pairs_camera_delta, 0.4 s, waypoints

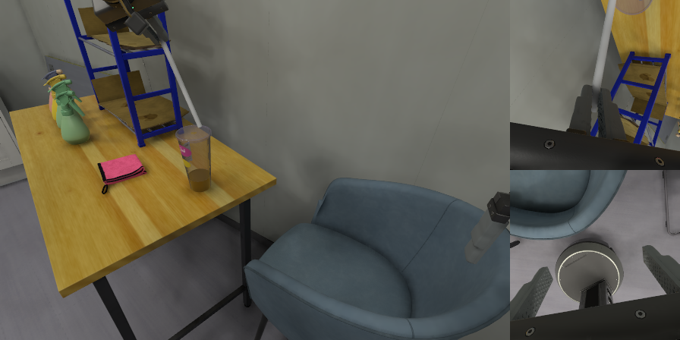R 316 109 311, 4 78 63, 92 22 -32, 110. L -197 -274 566, 16 14 98, -95 30 12, 9. Head 5 34. Camera 1259, 0 -83 -56

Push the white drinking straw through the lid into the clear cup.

R: position x=+0 y=+0 z=+0 | L: position x=+18 y=-9 z=+7 rotation rx=+7.1 ry=+4.4 rz=+16.1 grip=-9
